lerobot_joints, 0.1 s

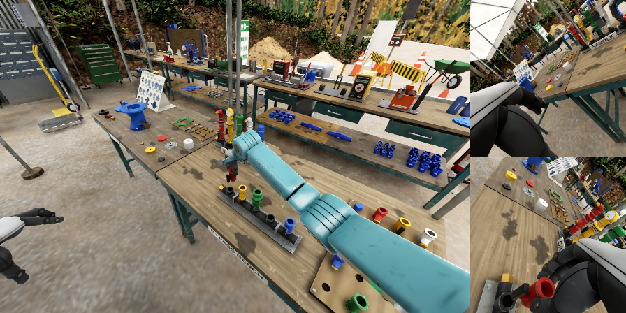R joints 58 2 -37 60 18 -70 21, 649 -75 139, -1 -1 -100, 98 18 -1, 25, tips 15 26 124, 24 65 126, 6 67 125. L joints 102 111 -110 139 46 -38 41, 373 390 229, 26 -2 -97, -96 10 -26, 96, tips 15 12 123, 21 -106 124, 4 -106 125. Torso joints 367. Base. Head -8 38. Camera 135 -12 620, 78 -11 -61, -14 -99 0
{"right_j1.pos": 58.3, "right_j2.pos": 2.5, "right_j3.pos": -36.8, "right_j4.pos": 60.3, "right_j5.pos": 18.1, "right_j6.pos": -70.4, "right_j7.pos": 21.3, "right_grip.pos": 26, "right_thumb_x.pos": 14.6, "right_thumb_y.pos": 26.2, "right_thumb_z.pos": 124.3, "right_index_x.pos": 24.0, "right_index_y.pos": 65.2, "right_index_z.pos": 125.6, "right_middle_x.pos": 5.9, "right_middle_y.pos": 66.6, "right_middle_z.pos": 124.9, "left_j1.pos": 101.8, "left_j2.pos": 110.5, "left_j3.pos": -110.3, "left_j4.pos": 139.3, "left_j5.pos": 46.2, "left_j6.pos": -38.0, "left_j7.pos": 41.2, "left_grip.pos": 100, "left_thumb_x.pos": 15.2, "left_thumb_y.pos": 12.0, "left_thumb_z.pos": 123.1, "left_index_x.pos": 21.2, "left_index_y.pos": -105.7, "left_index_z.pos": 124.2, "left_middle_x.pos": 4.1, "left_middle_y.pos": -106.2, "left_middle_z.pos": 125.3, "t1.pos": 366.8, "forward.pos": 0.0, "left.pos": 0.0, "turn_left.pos": 0.0, "pan.pos": -8.0, "tilt.pos": 37.9}

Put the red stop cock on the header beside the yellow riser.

{"right_j1.pos": 56.4, "right_j2.pos": 1.2, "right_j3.pos": -37.5, "right_j4.pos": 59.2, "right_j5.pos": 16.4, "right_j6.pos": -67.7, "right_j7.pos": 22.7, "right_grip.pos": 10, "right_thumb_x.pos": 16.5, "right_thumb_y.pos": 40.7, "right_thumb_z.pos": 120.5, "right_index_x.pos": 22.9, "right_index_y.pos": 56.8, "right_index_z.pos": 123.5, "right_middle_x.pos": 6.6, "right_middle_y.pos": 61.7, "right_middle_z.pos": 122.9, "left_j1.pos": 101.8, "left_j2.pos": 110.5, "left_j3.pos": -110.3, "left_j4.pos": 139.3, "left_j5.pos": 46.2, "left_j6.pos": -37.9, "left_j7.pos": 41.2, "left_grip.pos": 100, "left_thumb_x.pos": 15.2, "left_thumb_y.pos": 12.0, "left_thumb_z.pos": 123.1, "left_index_x.pos": 21.2, "left_index_y.pos": -105.7, "left_index_z.pos": 124.2, "left_middle_x.pos": 4.1, "left_middle_y.pos": -106.2, "left_middle_z.pos": 125.3, "t1.pos": 366.8, "forward.pos": 0.0, "left.pos": 0.1, "turn_left.pos": 0.0, "pan.pos": -7.9, "tilt.pos": 37.8}
